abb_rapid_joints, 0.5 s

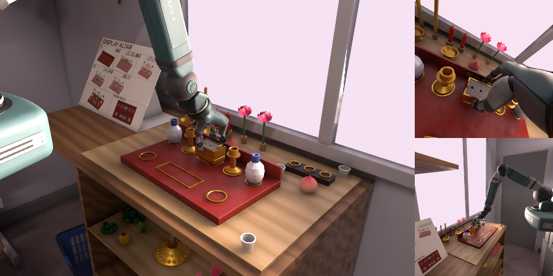R joints 17 51 112 -21 17, 584 -138 79, 7 16 -98, 86 -52 -2, 31, tips 15 17 124, 15 81 125, 6 45 63. Torso joints 828. Base. Camera -196 -553 509, 80 43 -42, 48 -88 1
MoveAbsJ [17.3,51.4,112.4,-20.7,17.3], vmax, fine, tool0;
g_MoveTo 30.8;
Set_thumb [14.5,16.9,124.2];
Set_index [15.1,80.8,125.3];
Set_middle [6.3,44.7,62.9];
Set_torso [828.3];
Set_base [0.0,0.0,0.0];

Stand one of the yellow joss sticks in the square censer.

MoveAbsJ [17.0,50.1,112.5,-19.4,17.2], vmax, fine, tool0;
g_MoveTo 37.9;
Set_thumb [15.5,10.0,124.2];
Set_index [15.1,82.8,125.2];
Set_middle [6.3,43.2,73.3];
